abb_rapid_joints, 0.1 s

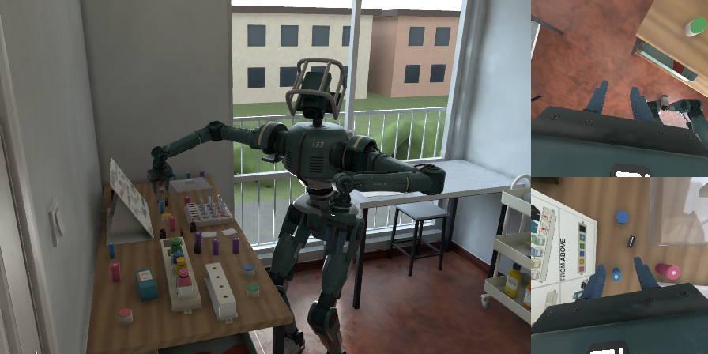R joints 55 93 -72 76 -105 82 93, 282 -710 114, -21 -30 -93, -95 31 11, 50. L joints 95 71 -93 117 80 -83 27, 445 324 197, 26 5 -97, -32 -94 -13, 40. Torso joints 367. Base. Camera 1577 896 853, -76 -57 -32, -60 80 1
T_ROB_R: MoveAbsJ [55.5,93.2,-71.9,75.8,-104.8,81.6,93.4], vmax, fine, tool0;
T_ROB_R: g_MoveTo 50.2;
T_ROB_L: MoveAbsJ [95.1,71.1,-92.8,117.1,79.7,-82.8,27.2], vmax, fine, tool0;
T_ROB_L: g_MoveTo 40.2;
Set_torso [366.7];
Set_base [0.0,0.0,0.0];

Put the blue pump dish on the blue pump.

T_ROB_R: MoveAbsJ [51.9,93.3,-75.3,68.7,-103.3,73.8,98.2], vmax, fine, tool0;
Set_base [0.0,0.1,0.0];
